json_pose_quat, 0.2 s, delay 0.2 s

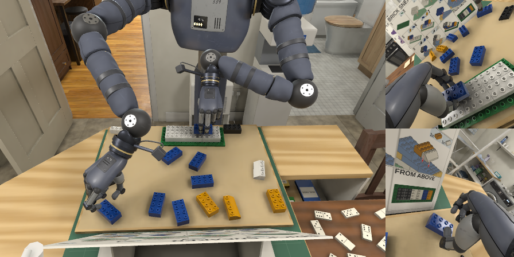R 719 -155 55, 18 -9 -98, 87 -45 20, 19, tips 17 23 107, 17 70 108, 6 44 74, -10 41 66, -21 39 59. L 381 38 71, 11 -1 -99, -98 -18 -10, 25, tips 14 -26 124, 23 -65 125, 5 -66 125, -10 -42 56, -22 -41 51. Base. Camera 1032 123 618, -75 -14 -65, -20 98 2
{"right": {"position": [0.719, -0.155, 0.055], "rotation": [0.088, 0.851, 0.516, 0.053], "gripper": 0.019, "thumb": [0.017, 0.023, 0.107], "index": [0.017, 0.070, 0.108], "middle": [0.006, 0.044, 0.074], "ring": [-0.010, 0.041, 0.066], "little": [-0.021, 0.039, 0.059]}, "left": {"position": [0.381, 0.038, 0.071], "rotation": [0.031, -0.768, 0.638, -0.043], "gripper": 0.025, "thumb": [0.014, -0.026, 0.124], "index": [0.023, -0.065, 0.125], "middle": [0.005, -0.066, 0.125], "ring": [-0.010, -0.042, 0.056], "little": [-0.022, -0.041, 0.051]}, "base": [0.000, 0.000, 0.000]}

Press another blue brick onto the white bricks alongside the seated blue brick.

{"right": {"position": [0.720, -0.156, 0.032], "rotation": [0.084, 0.851, 0.516, 0.050], "index": [0.016, 0.071, 0.108], "middle": [0.006, 0.044, 0.075], "little": [-0.021, 0.039, 0.060]}, "left": {"position": [0.390, 0.034, 0.061], "rotation": [0.018, -0.785, 0.618, -0.040], "gripper": 0.011, "thumb": [0.019, -0.063, 0.108], "index": [0.021, -0.045, 0.118], "middle": [0.005, -0.049, 0.117]}}
